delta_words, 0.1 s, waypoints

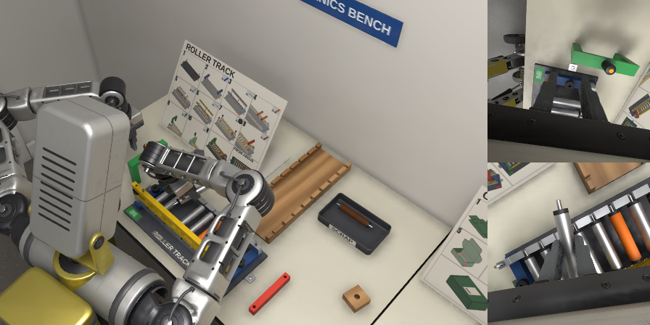R -136 1092 853, 36 91 20, 50 -1 -86, 19. L -323 1040 963, 0 100 0, 70 0 71, 32. Base. Camera 1208, 0 75 66, 100 0 0

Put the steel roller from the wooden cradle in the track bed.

R left 18 down 2 away 5 tipaway 1 ccw 15 close 9 L down 1 ccw 1 B499500500
